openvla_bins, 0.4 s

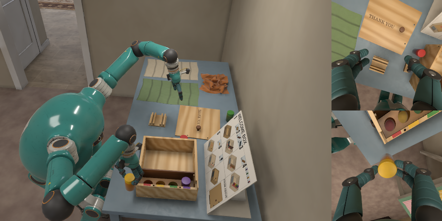R -145 267 1071, -3 78 63, 88 32 -35, 34, tips 0 -26 145, 12 25 147, -12 25 147. L 73 -100 1477, 21 72 66, 20 63 -75, 80, tips 0 49 145, 12 -48 147, -12 -48 147. Base. Camera 1090, 4 -77 -63

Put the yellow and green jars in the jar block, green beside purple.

117 141 112 128 127 129 38 128 128 128 128 128 128 128 128 128 128 128 128 128 128 128 162 128 128 128 128 128 128 128 128 128 136 150 128
